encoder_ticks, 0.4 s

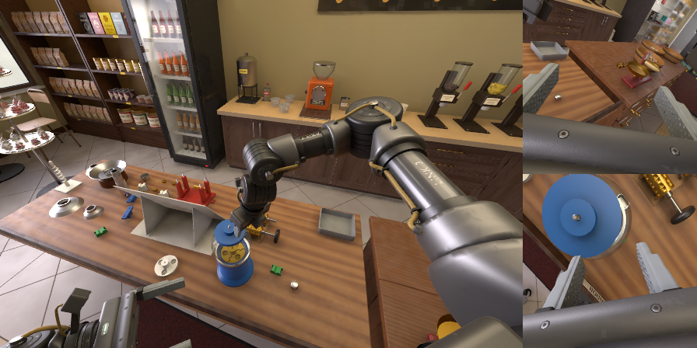R joints 98 21 -108 109 -66 -12 -29, 536 -114 290, 26 11 -96, 43 -90 1, 60. L joints 49 60 -83 143 -7 0 -114, 312 65 394, 7 -99 -11, -98 -9 20, 110. Torso joints 884. Base. Camera 132 -28 814, 75 -25 -61, -32 -95 0
3167,2286,817,3283,1302,1913,1715,60,2604,2733,1103,3675,1974,2052,749,110,884,0,0,2048

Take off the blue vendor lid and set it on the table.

3190,2212,847,3199,1286,1923,1759,60,2605,2731,1103,3675,1973,2050,750,110,884,0,0,2048
